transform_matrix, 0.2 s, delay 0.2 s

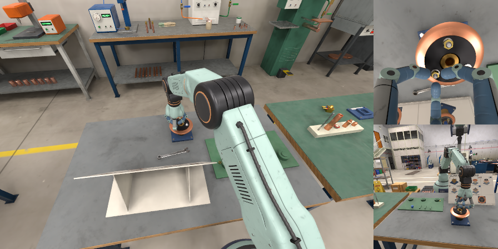R 610 149 952, 0 0 -100, -67 -74 0, 22, tips 0 -19 133, 17 9 133, -16 10 132. Base. Camera 50 195 1551, 67 -13 -73, -18 -98 0
matrix: 0.740 -0.673 0.005 0.610 -0.673 -0.740 -0.001 0.149 0.004 -0.003 -1.000 0.952; gripper: 0.022; thumb: 0.000 -0.019 0.133; index: 0.017 0.009 0.133; middle: -0.016 0.010 0.132
base: 0.000 0.000 0.000

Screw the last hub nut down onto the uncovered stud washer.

matrix: 0.936 -0.327 0.132 0.575 -0.331 -0.944 0.010 0.119 0.122 -0.053 -0.991 0.985; index: 0.016 0.009 0.133; middle: -0.016 0.010 0.133
